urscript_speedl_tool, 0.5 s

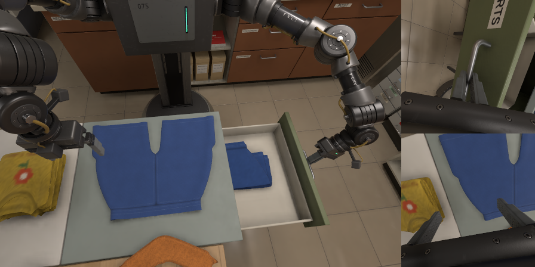R -303 499 197, 0 100 0, 99 0 12, 110. L 436 758 270, -57 78 -26, -79 -61 -10, 10. Base. Camera 1523, 2 89 46, 100 -3 0

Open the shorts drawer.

speedl(in_tool([0.000, 0.000, 0.000, 0.00, 0.00, 0.00]), a=5) # right
rq_move(0) # right
speedl(in_tool([0.004, -0.020, -0.015, 0.04, 0.04, 0.02]), a=5) # left
rq_move(255) # left
set_base([0.000, 0.000, 0.000])
